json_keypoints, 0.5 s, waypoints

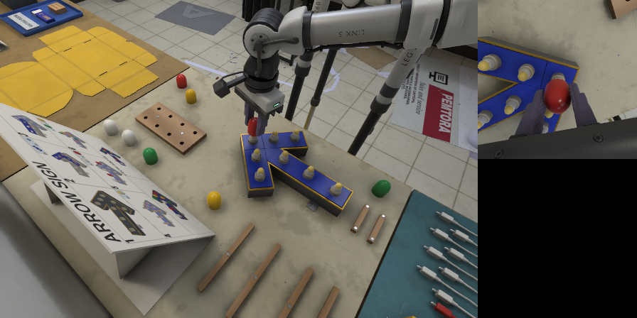R 605 -34 102, 0 0 -100, -24 -97 0, 33. Base. Camera 977 205 548, -48 -36 -80, -64 77 4
{"arm": {"points": [606.0, -34.3, 221.8, 611.8, -8.7, 101.8, 599.1, -59.7, 101.8]}, "base": [0.0, 0.0, 0.000]}

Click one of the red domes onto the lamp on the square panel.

{"arm": {"points": [606.1, -34.4, 196.8, 610.7, -13.7, 76.8, 600.2, -54.8, 76.8]}, "base": [-0.3, 0.0, 0.000]}
